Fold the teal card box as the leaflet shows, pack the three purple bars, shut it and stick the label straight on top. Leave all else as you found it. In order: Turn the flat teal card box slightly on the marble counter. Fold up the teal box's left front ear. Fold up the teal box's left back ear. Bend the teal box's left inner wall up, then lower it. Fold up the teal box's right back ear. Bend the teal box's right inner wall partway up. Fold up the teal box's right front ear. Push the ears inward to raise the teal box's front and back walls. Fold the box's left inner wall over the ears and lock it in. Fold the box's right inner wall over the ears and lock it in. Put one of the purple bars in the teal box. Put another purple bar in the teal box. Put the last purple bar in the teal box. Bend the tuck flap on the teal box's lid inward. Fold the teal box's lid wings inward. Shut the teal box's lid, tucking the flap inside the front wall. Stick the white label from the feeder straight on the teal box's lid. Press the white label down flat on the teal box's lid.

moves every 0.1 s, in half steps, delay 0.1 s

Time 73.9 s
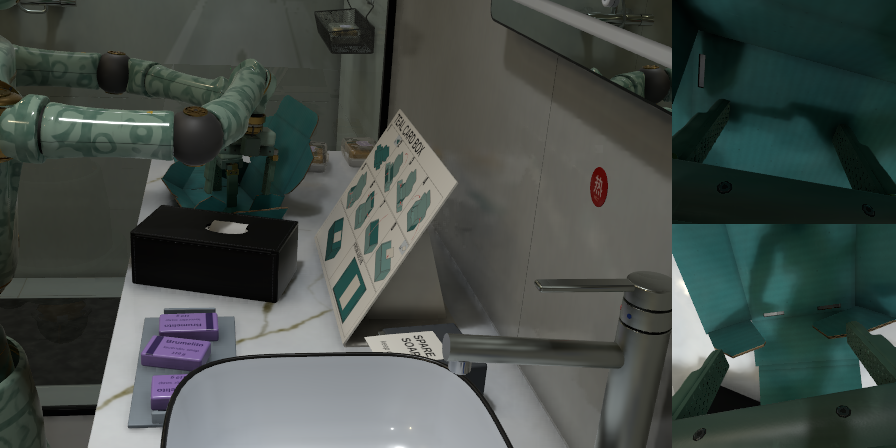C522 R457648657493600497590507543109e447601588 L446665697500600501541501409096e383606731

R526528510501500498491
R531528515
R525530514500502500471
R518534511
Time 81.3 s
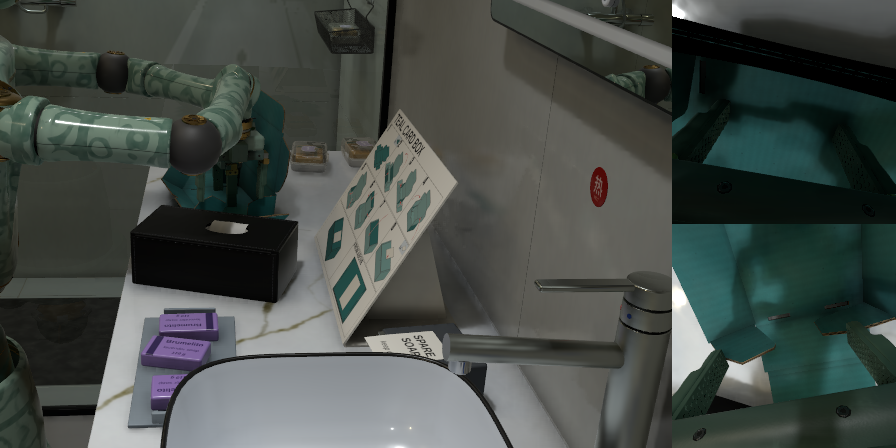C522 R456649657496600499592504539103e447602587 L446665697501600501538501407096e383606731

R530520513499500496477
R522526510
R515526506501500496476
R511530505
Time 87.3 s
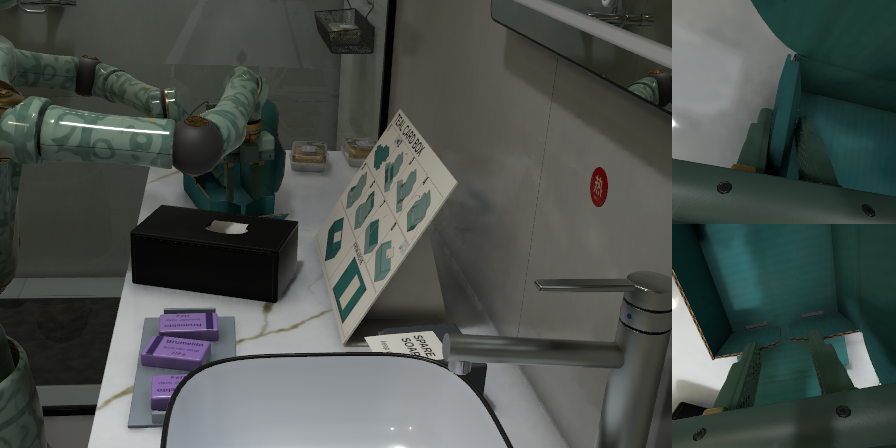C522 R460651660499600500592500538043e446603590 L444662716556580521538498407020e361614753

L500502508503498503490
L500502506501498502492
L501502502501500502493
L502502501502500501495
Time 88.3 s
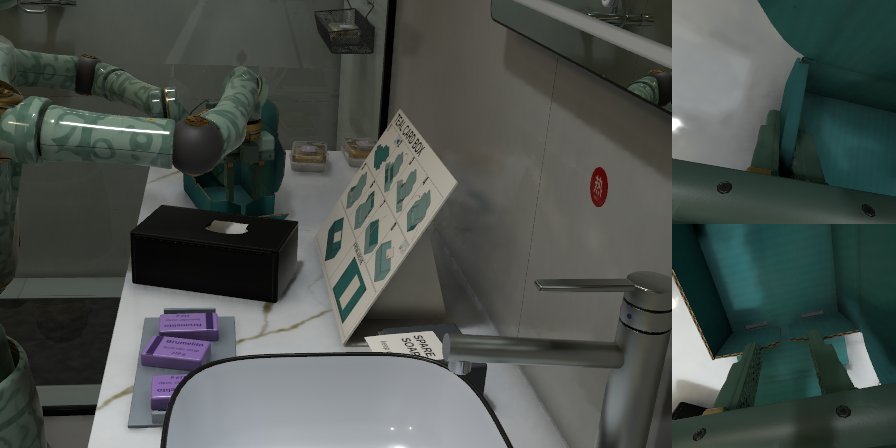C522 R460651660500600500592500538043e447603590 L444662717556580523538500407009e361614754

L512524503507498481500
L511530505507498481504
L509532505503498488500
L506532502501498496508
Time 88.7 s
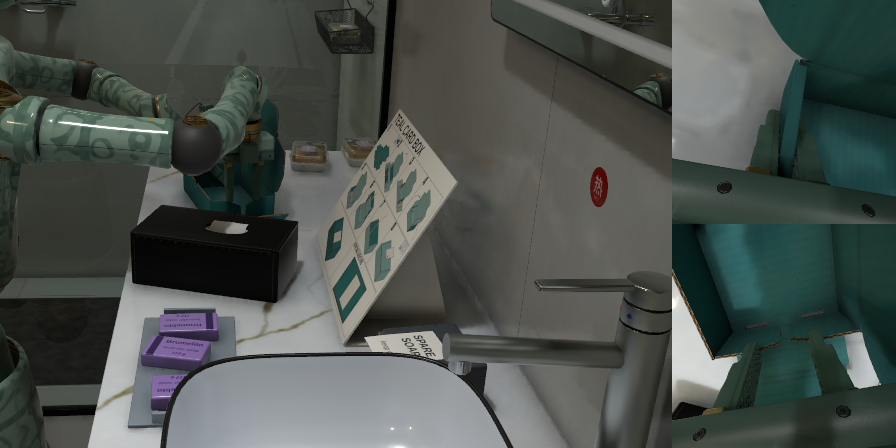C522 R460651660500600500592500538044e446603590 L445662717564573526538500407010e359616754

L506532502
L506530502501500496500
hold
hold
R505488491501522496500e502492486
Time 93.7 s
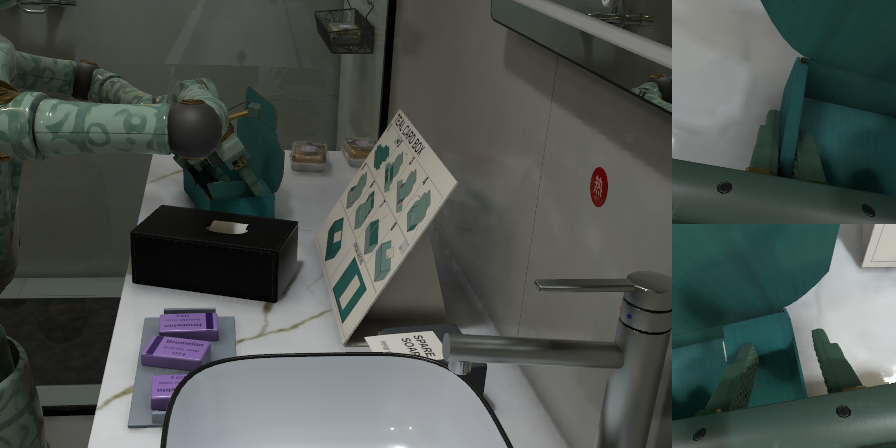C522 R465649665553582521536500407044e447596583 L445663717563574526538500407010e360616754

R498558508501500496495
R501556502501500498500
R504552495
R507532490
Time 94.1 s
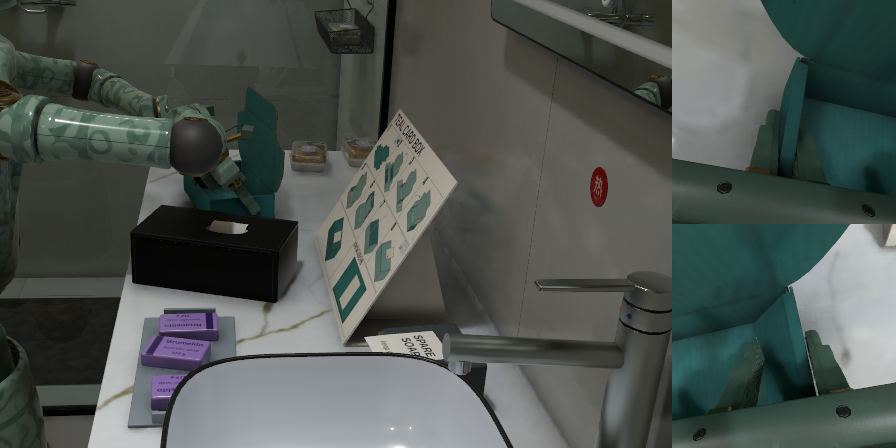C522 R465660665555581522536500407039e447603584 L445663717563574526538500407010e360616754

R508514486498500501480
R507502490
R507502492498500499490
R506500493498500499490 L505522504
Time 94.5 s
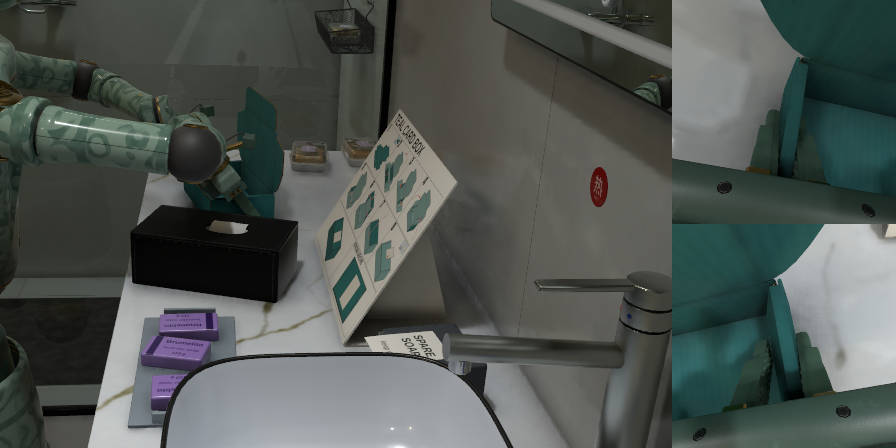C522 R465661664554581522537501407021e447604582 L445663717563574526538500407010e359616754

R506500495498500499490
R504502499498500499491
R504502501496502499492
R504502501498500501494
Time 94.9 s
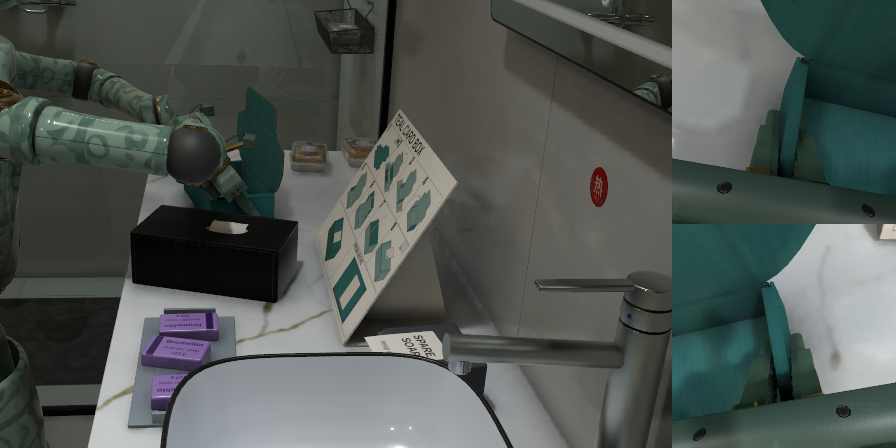C522 R466661662555581522536500407009e447604581 L445663717563574526538500407010e359616754

R501502504499500502495
R501502504500500500495
hold
hold
R505508506502500494500
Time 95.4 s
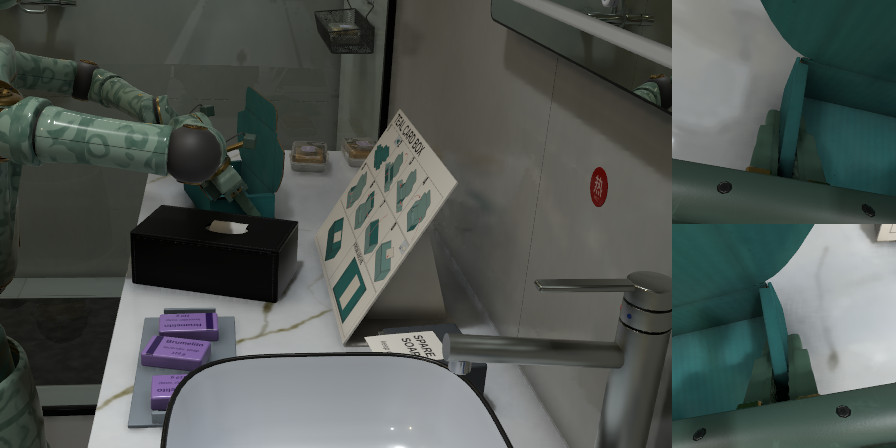C522 R466661662555581521537500407009e447604581 L445663717563574526538500408010e359616754

R507516506506500487500
R508522507510500480500
R510530507509502482504
R507532506505502489500
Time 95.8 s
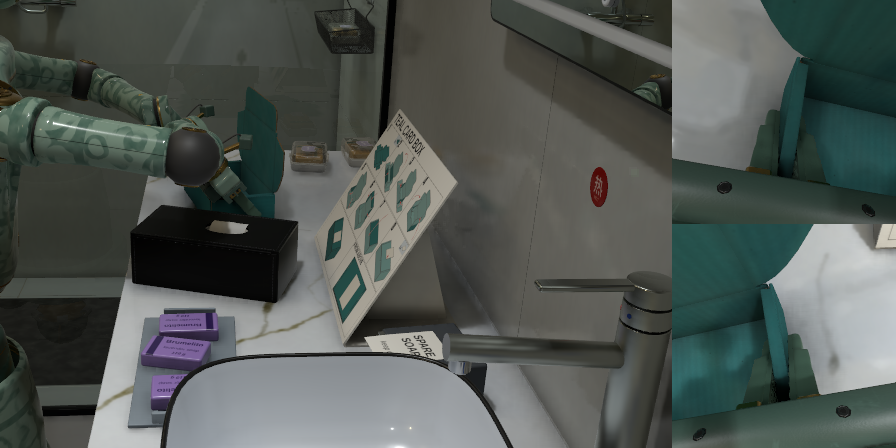C522 R467661663562575524537500407010e446607581 L445663717563574526538500408010e360616754

R505528506503500497509
R503530505
hold
hold
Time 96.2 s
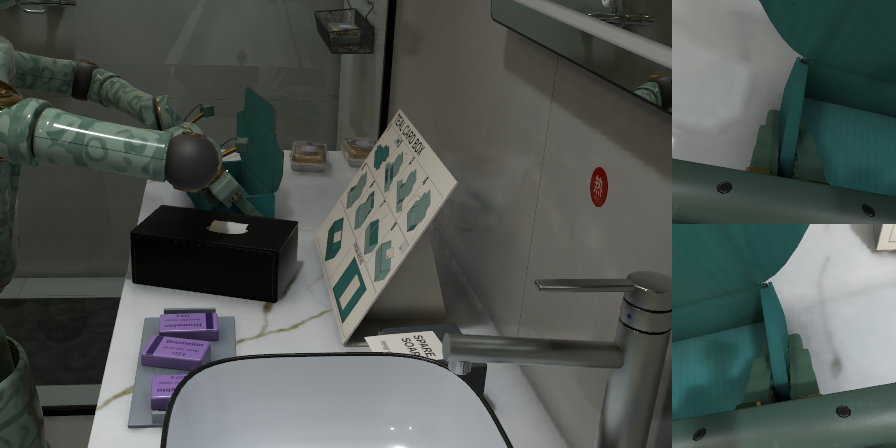C522 R467662663563573525537500407010e446607581 L445663717563574526538500408010e360616754

R503510505501500498518 L506510502501500496518
R499492502501500498521 L502494501501500498521
R488462499 L487464496
R472434488501500496506 L470436489504500495506
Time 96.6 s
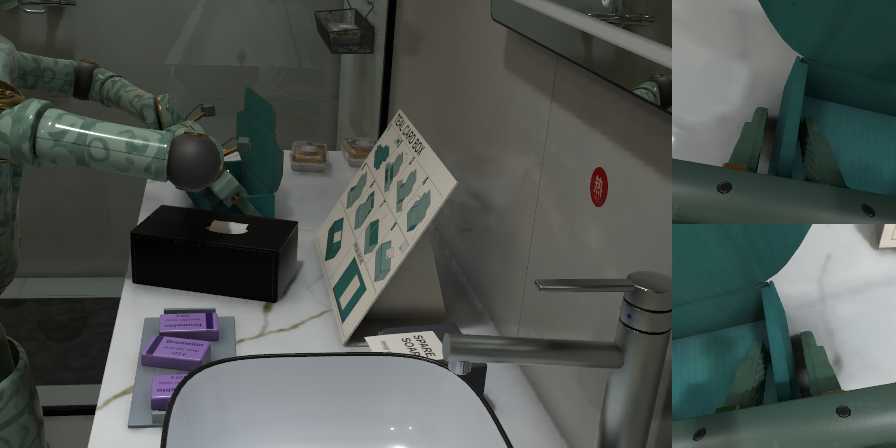C522 R466661663562575525537500407031e447606580 L445662717562575525538500407031e359615755

R462420479496496501500 L458422488502504501500
R465422475490492505513 L459422492503510511514
R478426467477480516500 L462426510507520527500
R489430453466466525513 L462430522509534540505
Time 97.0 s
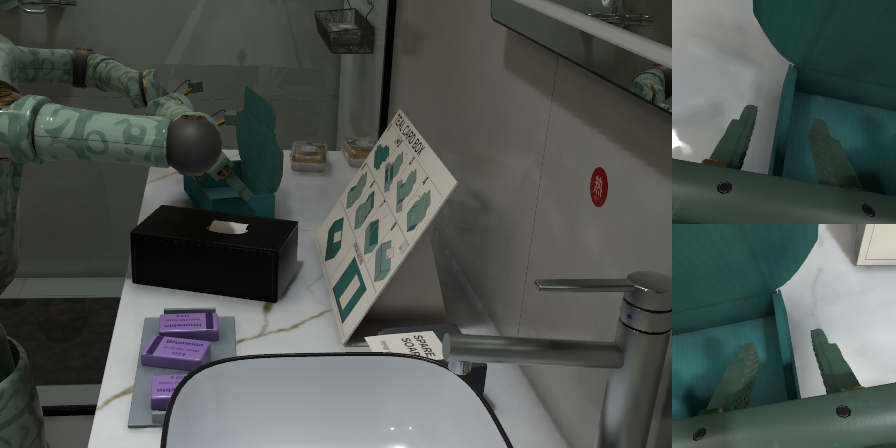C522 R459644659559577524542496409050e447594576 L436645715559577524533504406051e357605758

R492438435463458529500 L466436530511544543500
R491450416466456525507 L474446532510552538500
R491472395474460519500 L480456534510556532500
R491490381481462515507 L486464535512558524493
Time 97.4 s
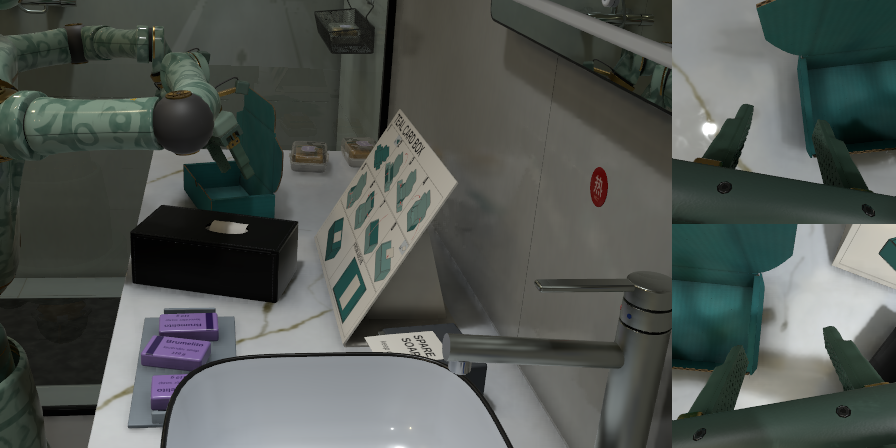C522 R458632643537591517568486428070e443587559 L430632722541590513496516401056e352594761

R490498374484464512500 L488472534511560520500
R489502372486464513507 L489476537510562517496
R489502374486464513500 L489476537508562515500
R489502372486464513507 L489478537510562515495
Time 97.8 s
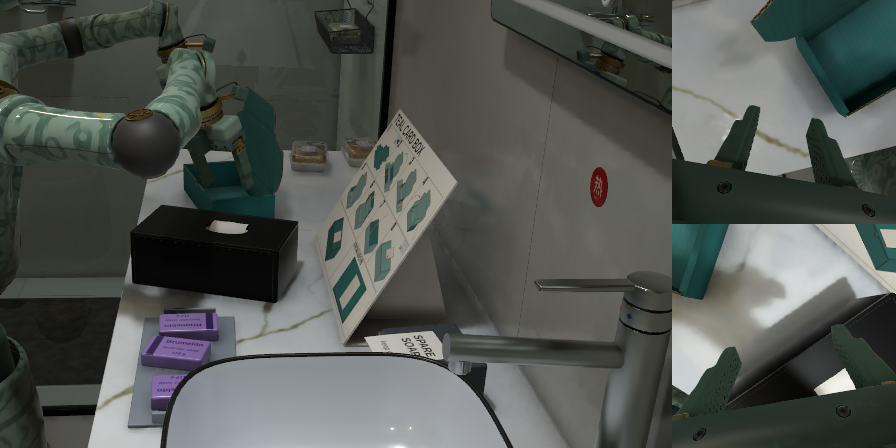C522 R456632617524596516586486451084e430591535 L428626730531595503451518415045e349593763

R490500370484464512500 L489476537510562515500
R489500372484464512507 L491478533509558513500
R491500373486464513500 L494488521506536508500
R491500373486464513507
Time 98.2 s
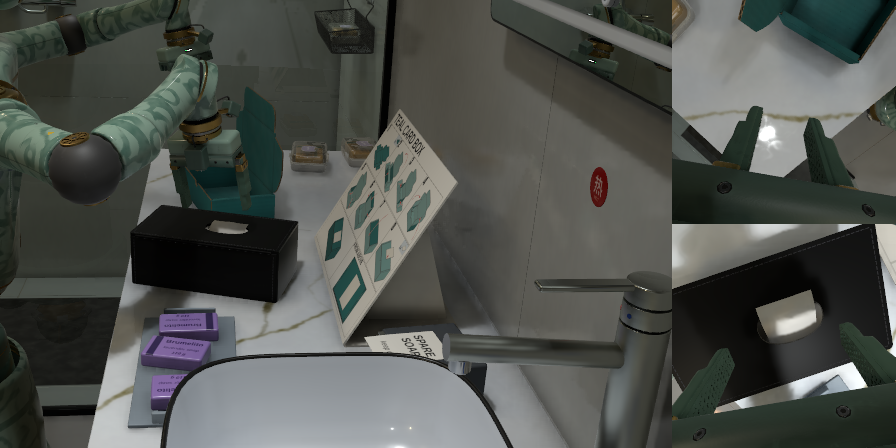C522 R453632590513599511597490477098e413594519 L426621737521598497418516445040e350592762

R490502370486464513500
R490504374487466511504 L498500499
R491514379489470509500e442516471
R493530388490474507500
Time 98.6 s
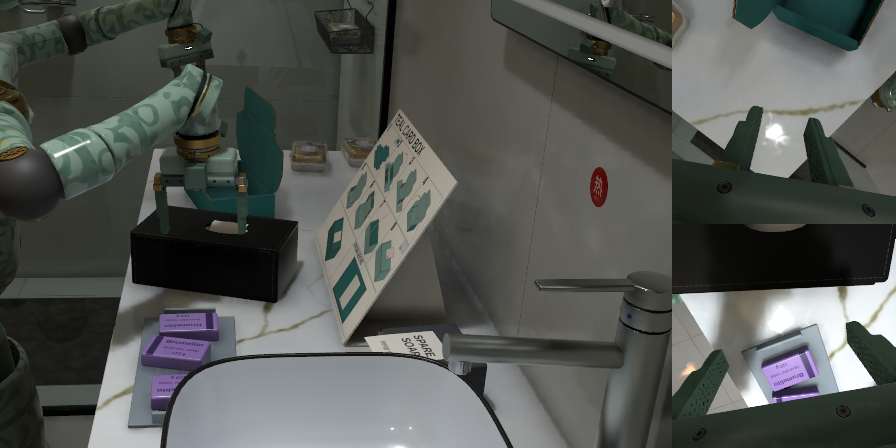C522 R451632562503600504600497504109e399596511 L426621737520598497417516447040e350592762

R497552403493484504500
R497564424497494503500
R498544456
R498516485498500499500
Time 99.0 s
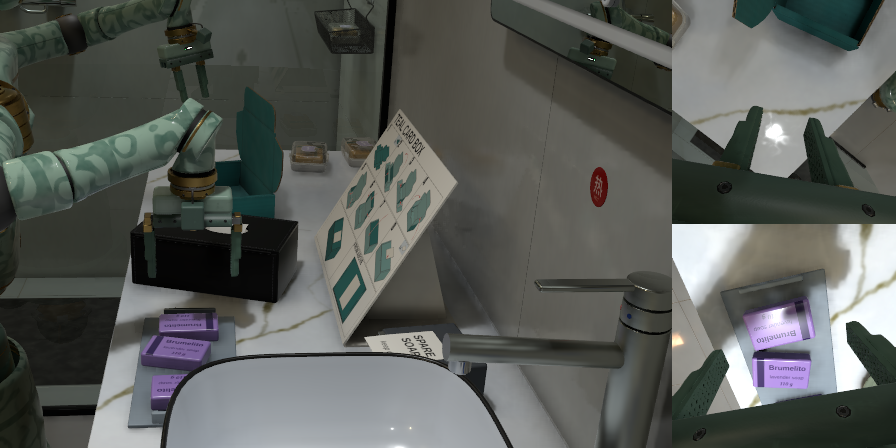C522 R451643544499600501599501513109e389599508 L426621737520598497417516447040e350592762

hold
hold
hold
hold
L498498499
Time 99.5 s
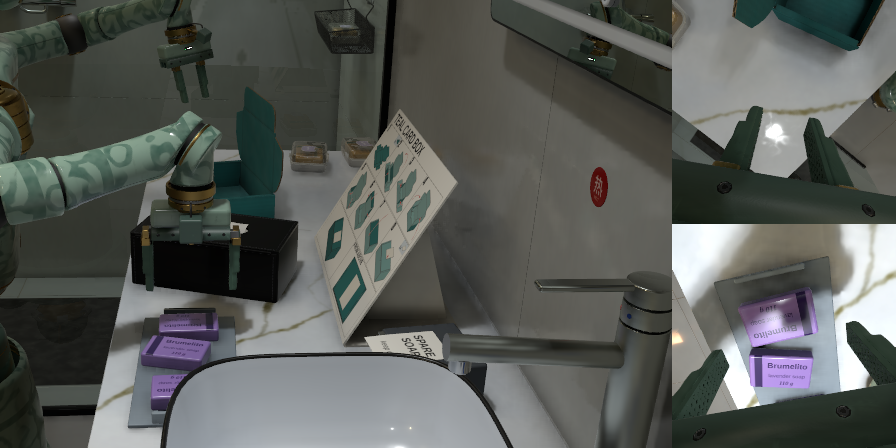C522 R451644543500600500599500513109e389599508 L426621737520598497417516447040e350592762

R498496499 L494496498
R497496497 L494496498
L496498499
hold
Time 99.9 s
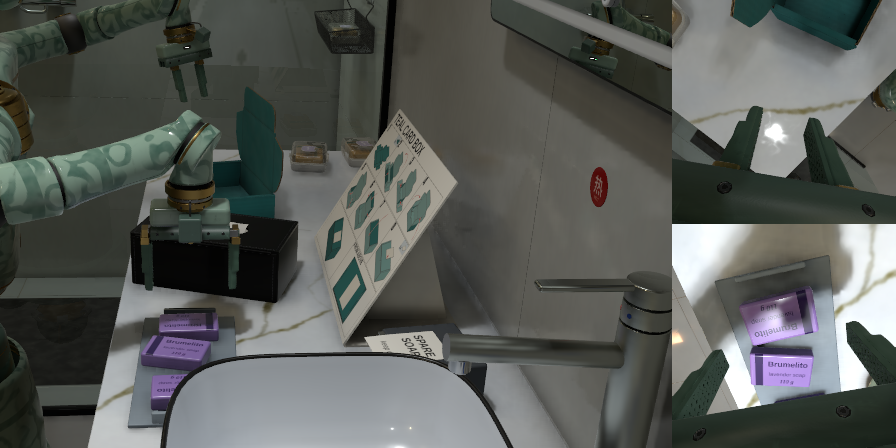C522 R450644543500600500599500513109e389599508 L425621737520598497417516447040e350592762

hold
R496532505e500510500
R494564507500498500500e494516498
R496574505e494514498
R498566501e498508499
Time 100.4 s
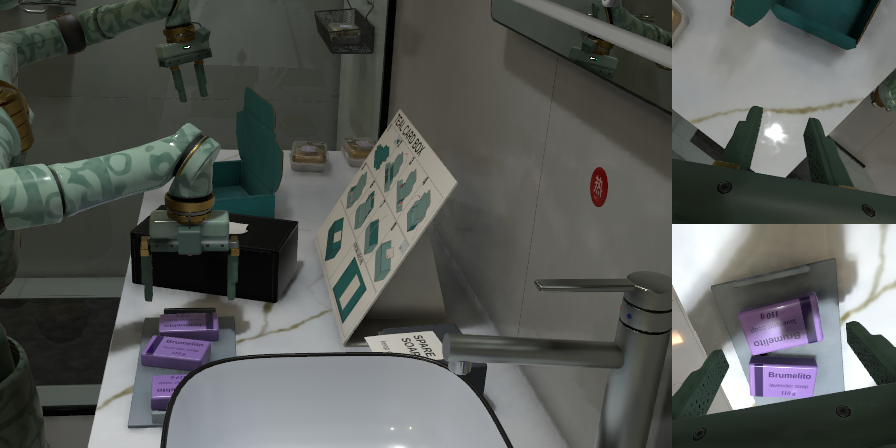C522 R450653544499600500599501514109e388601508 L425621737520598497417516447040e350592762

R498548501e500504500
R498530499e499506498
R498514499e498504499
hold
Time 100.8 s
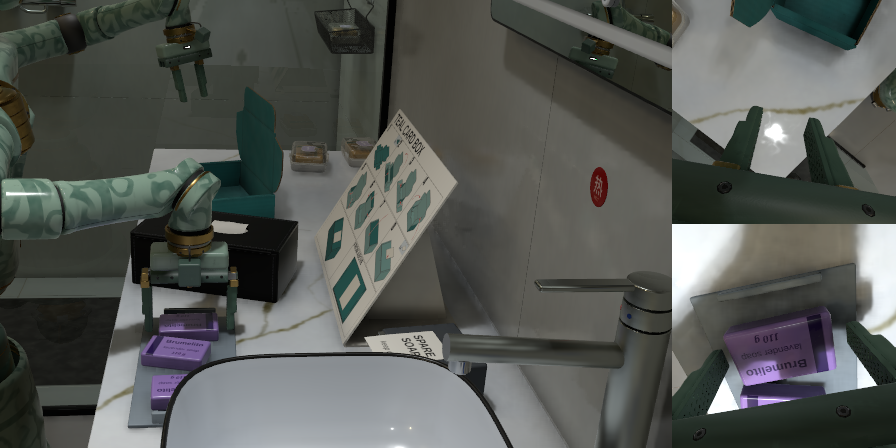C522 R450662544499600500599501514109e388602508 L425621737520598497417516447040e350591762

R498500499
R498500499500500500473
hold
hold
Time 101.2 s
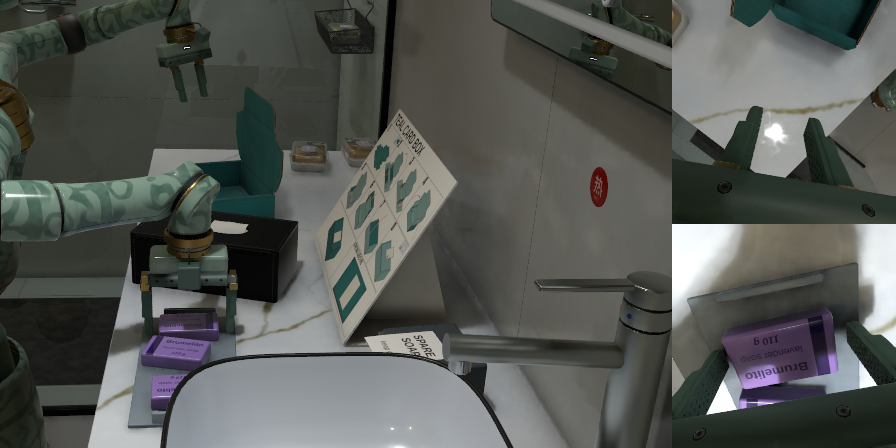C522 R449663544500600500599500514087e388602508 L425621737520598497417516447040e350591762

hold
hold
R500498500500500500494
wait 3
R498464499
R500426500
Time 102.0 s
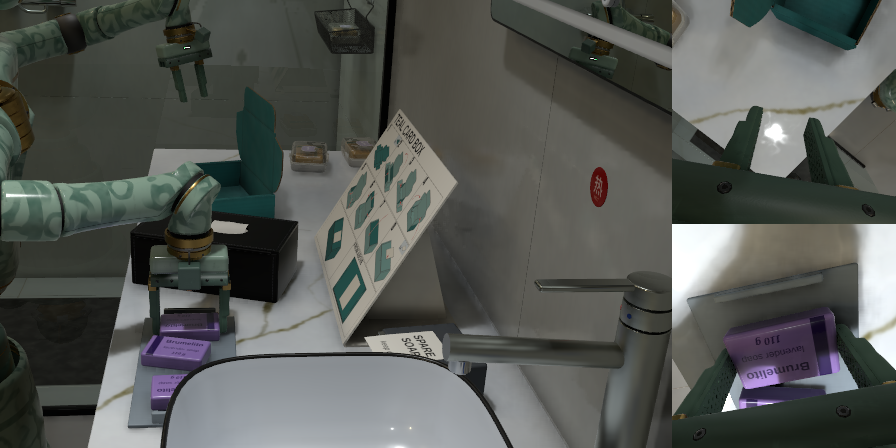C522 R449662544499600500599501514088e388602508 L425621737520598497417516447040e350592762

R499400504
R499394512
R497402539500498500500
R494416571500496500500
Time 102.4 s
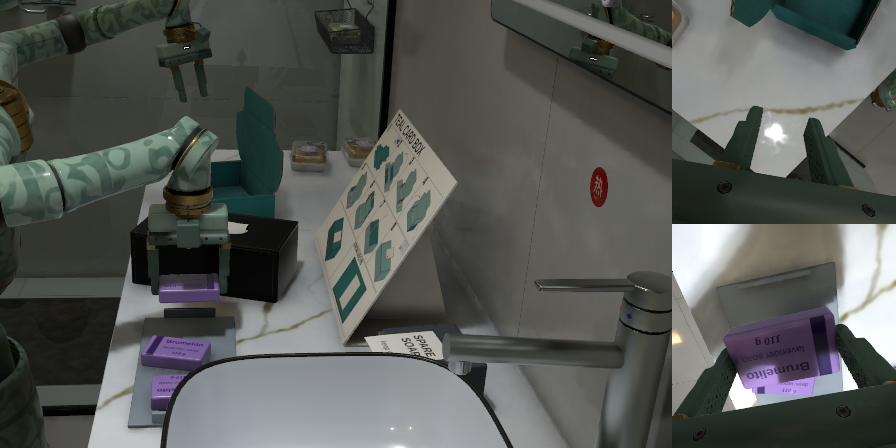C522 R449641546500600500599500514088e391598508 L425621737520598497417516447040e350591762

R491446604499496502500
R489478624501494502500
R489496632502494501500
R486500633502494501500
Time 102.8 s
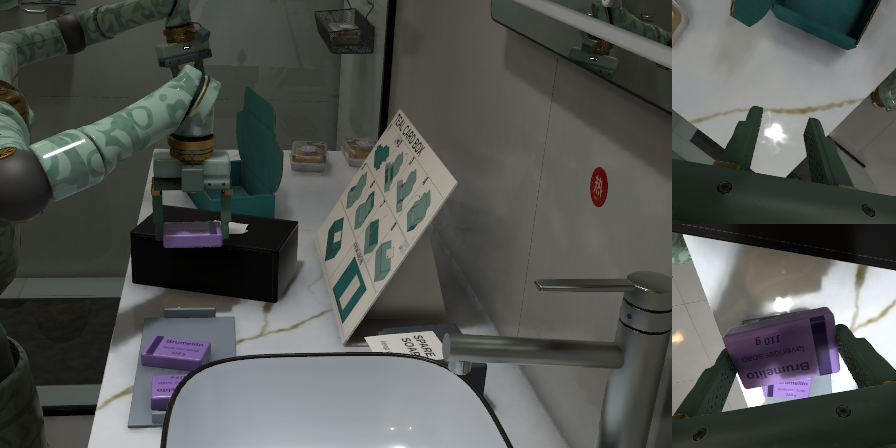C522 R448632569499600499598501518088e408594516 L425621737520598497417516447040e350591762

R486500633502494501500e597486568 L498498499
R486500633502494499500
R488498634501496498500
R486500633502496501500
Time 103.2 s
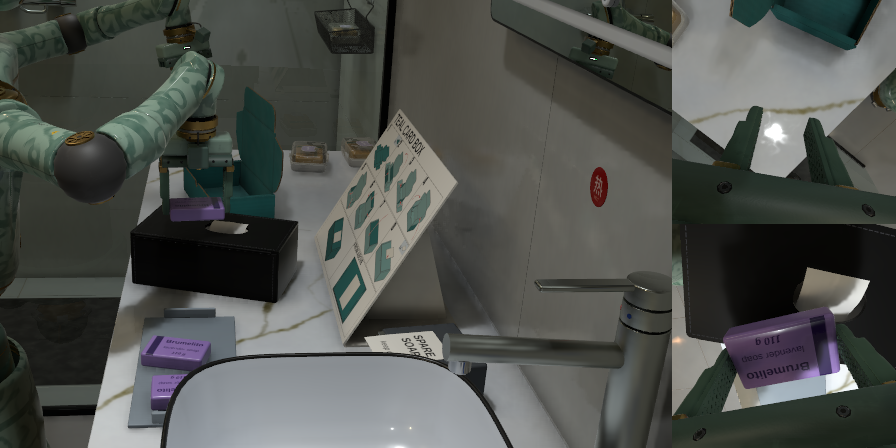C522 R446632597500600499597500522088e428591533 L425621737520598497417516447040e350592762

R486502635502494501500
R486502635502494501500
R486500635502494499500
R486500633502494499500
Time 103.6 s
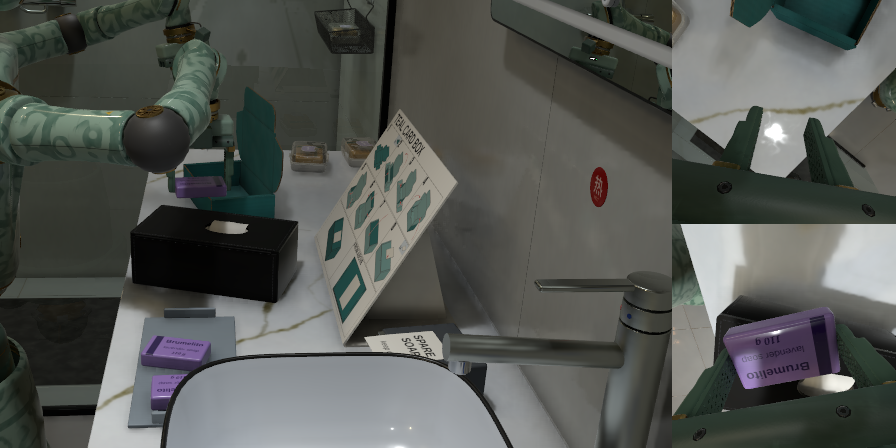C522 R443633626499600499597501526088e443588559 L425621737520598497417516447040e350592762

R487500632502494501500
R486502633502494499500
R486502635502494499500e503506632
R486500633502496499500
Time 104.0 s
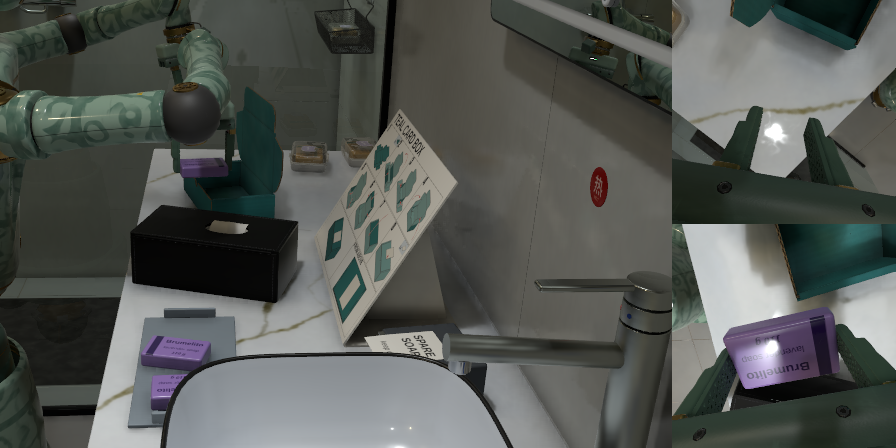C522 R441633654499600499595501531088e446587588 L425621737520598497417516447040e350591762

R486500633502496499500
R487502632502494499500
R489504630502494499500
R493512625502494499500
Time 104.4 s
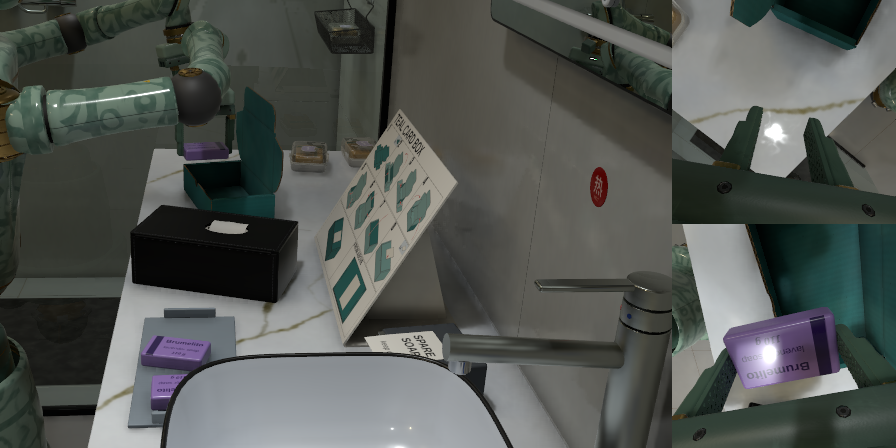C522 R439634683499600499594501534088e439587616 L425621737520598497417516447040e350591762

R510540596
R524564561
R523548529502500499500
hold
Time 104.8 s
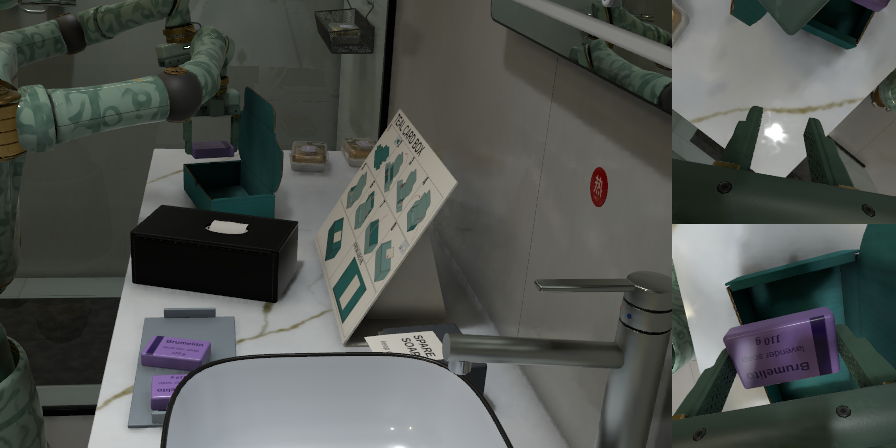C522 R441643701499600499593501536088e431595631 L425621737520598497417516447040e350591762

hold
hold
R506534500
R512568501
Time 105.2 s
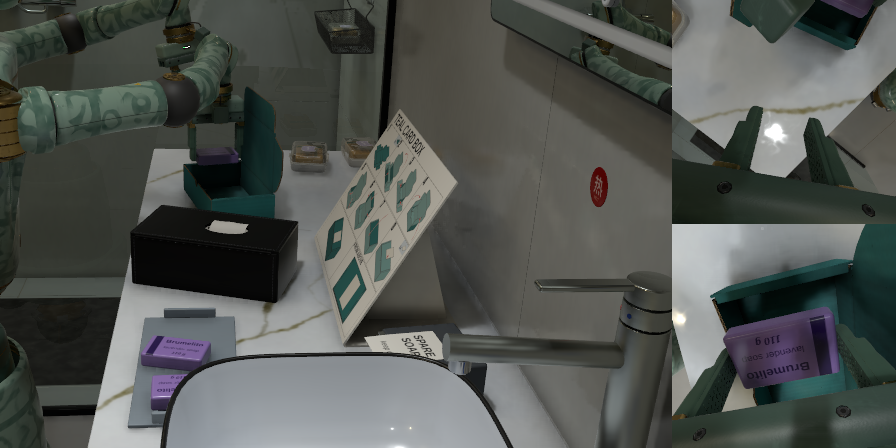C522 R442644702500600500593500536088e431596631 L425621737520598497417516447040e350591762

R508580500500498500500
R502572499
R499552498
R498532499500500500510
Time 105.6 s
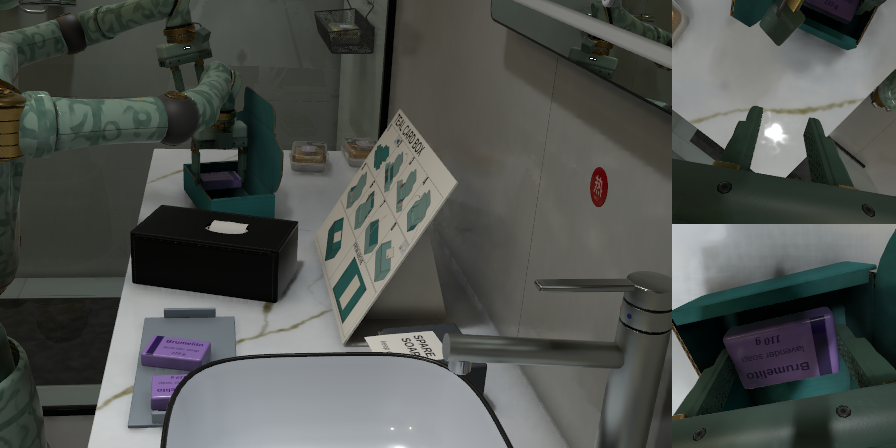C522 R444661702499600500593501537088e430606631 L425621737520598497417516447040e350591762

R498514499500500500506
R498498499
R501460498
R501422498
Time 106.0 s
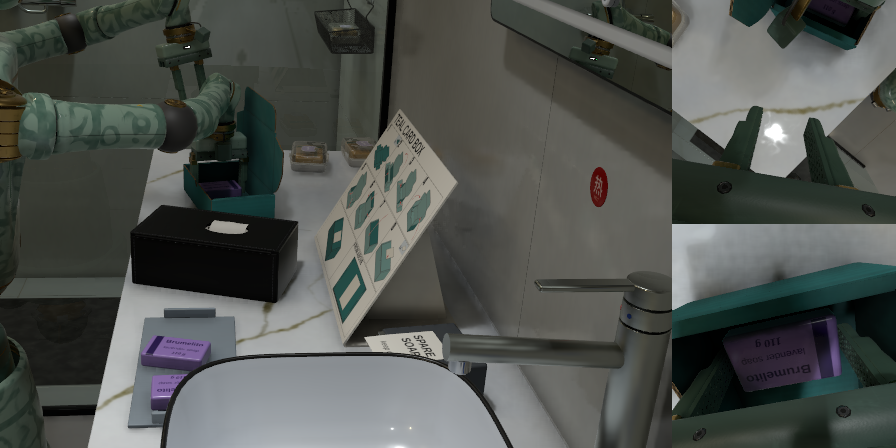C522 R443663702499600499593501537094e430605631 L425621737520598497417516447040e350591762

R497402495
R495398490500500500506
R484404462500502500500
R474418430
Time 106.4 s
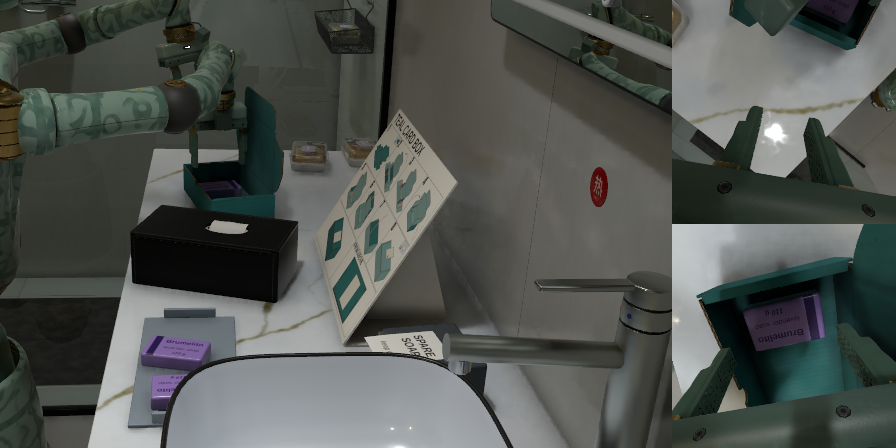C522 R443642700500600500593500537100e434593627 L425621737520598497417516447040e350591762

R483448401500506500500
R496476382499510502500
R505494374498512501500
R508498371498512501503
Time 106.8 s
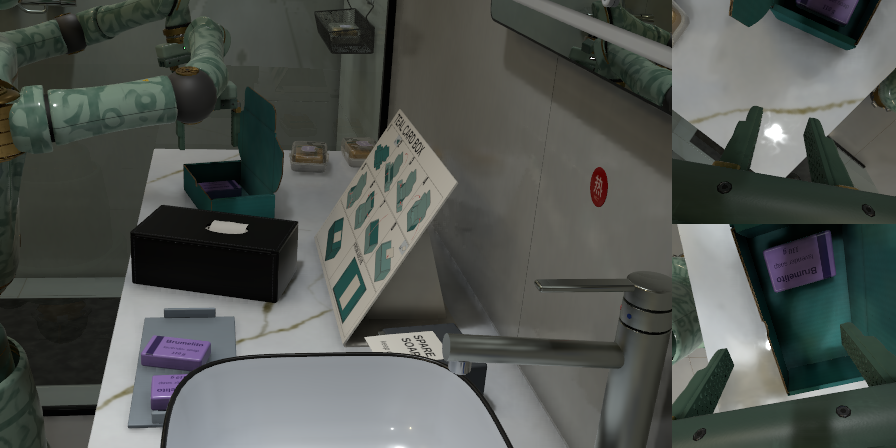C522 R440632678500600501595500532100e444587603 L425621737520598497417516447040e350591762

R507498373498512501500
R507500373498512501503
R509500374498514501500
R509500374499514502500
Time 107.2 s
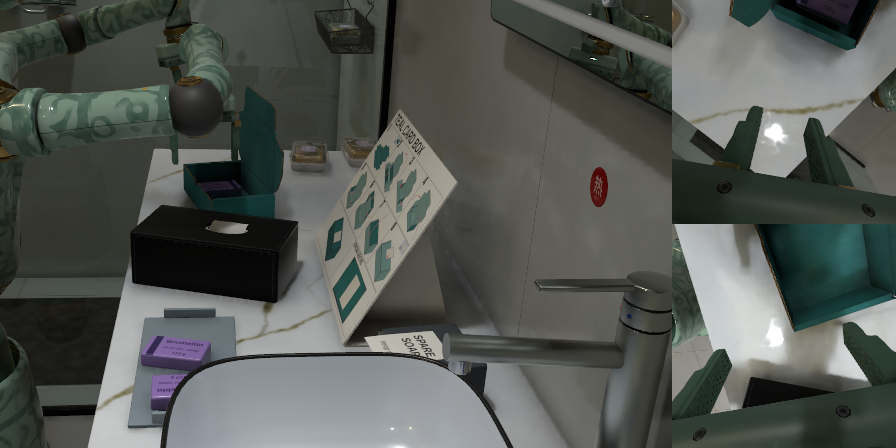C522 R442632651501600501597499523104e446586576 L425621737520598497417516447040e350591762

R508500373499512502500
R507500373498512501500
R507500373498512501500
R509500374498512501503
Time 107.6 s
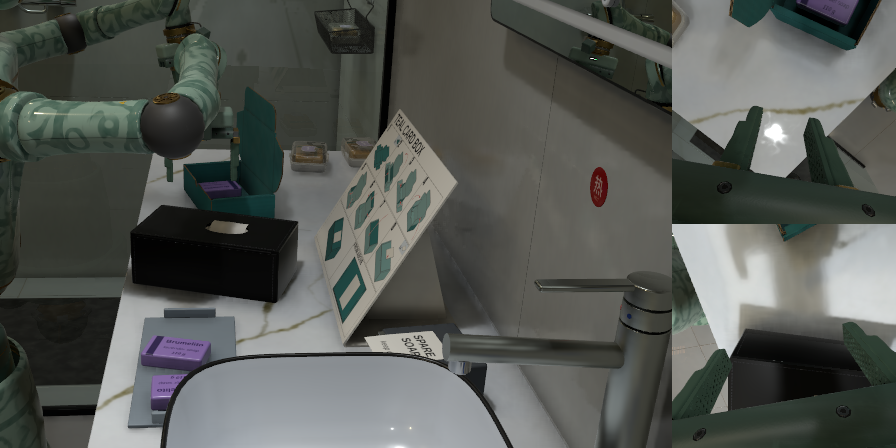C522 R444632624500600501599500514104e439587549 L425621737520598497417516447040e350591762

R509498374498512501500
R508500371498512501500
R510500372498512501500
R509498374498512499500
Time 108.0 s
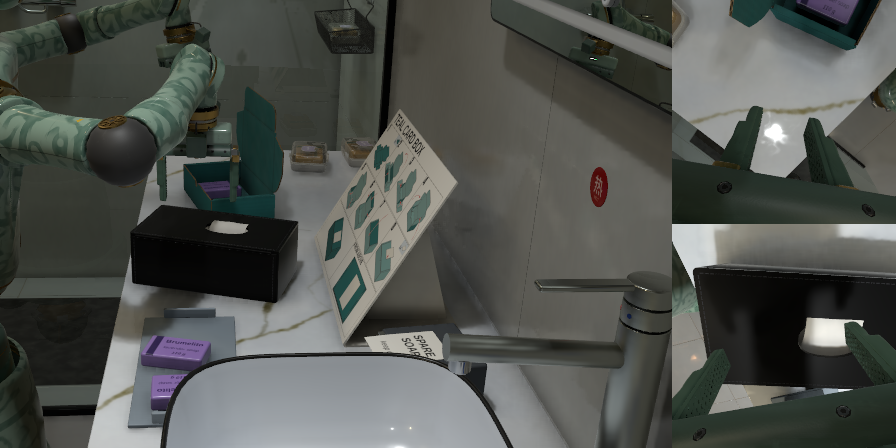C522 R446632597500600501600500505107e423591527 L425621737520598497417516447040e350591762

R509498374498514499500
R507500373498514501500
R508500371498512501500
R510500372498512499503
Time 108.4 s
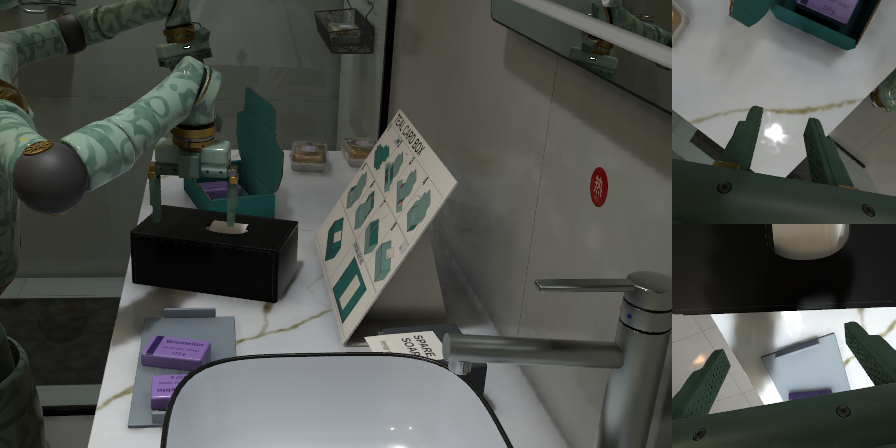C522 R447631570499600500600501495107e403595513 L425621737520598497417516447040e350591762

R509500374498512499500
R508504373498512499500e436518477
R506514379498510499500e446520484
R506530387498508501500e454526487
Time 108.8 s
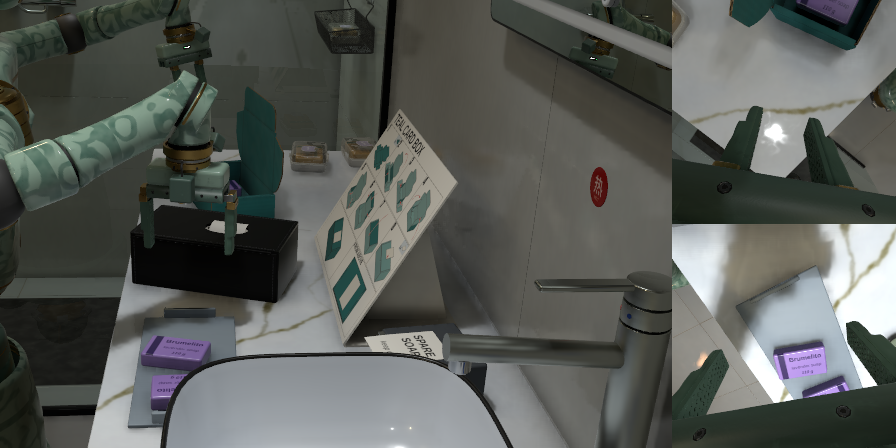C522 R449632543500600501599500487110e389599508 L425621737520598497417516447040e350592762

R503552403498506501500
R499566423
R499548454
hold
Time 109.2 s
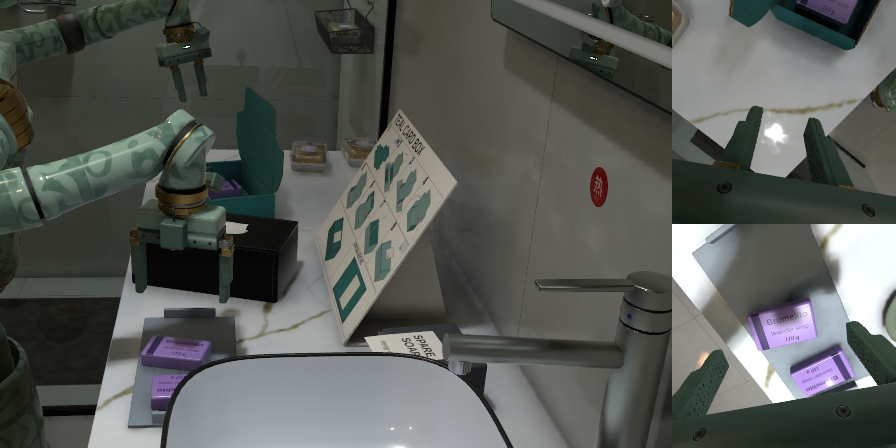C522 R450643525499600500599501484110e382604507 L425621737520598497417516447040e349591762

hold
hold
R494532500500496500500
R489564503500494500500e481530501
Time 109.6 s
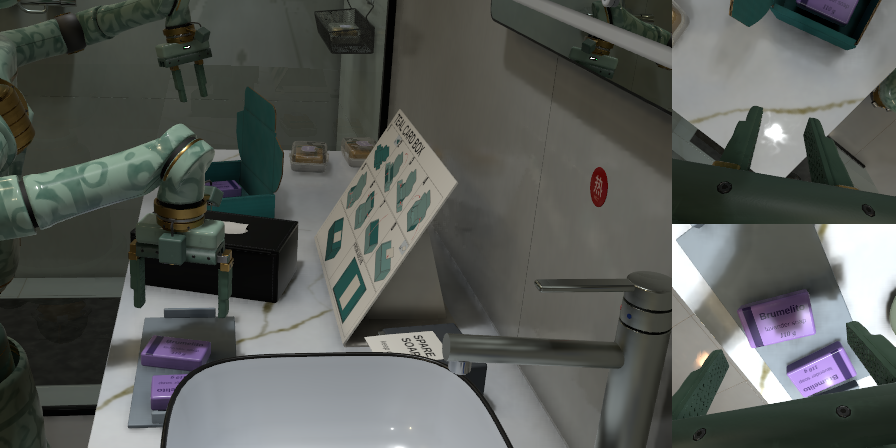C522 R450644524499600500599501484110e382605507 L425621737520598497417516447040e349591762

R491574504e482534503
R496566501500498500500e491528504
R498548499
R496532499
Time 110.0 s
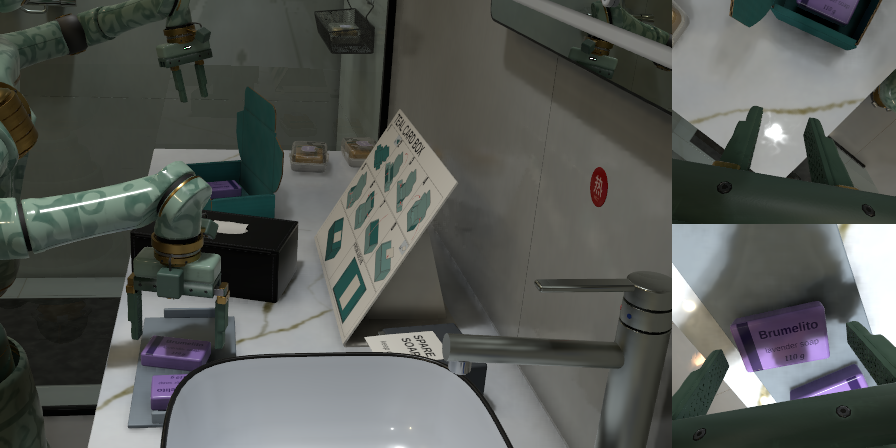C522 R448659525499600500599501487110e379611507 L425621737520598497417516447040e350592763

R498514499
hold
hold
R500500500501500498473
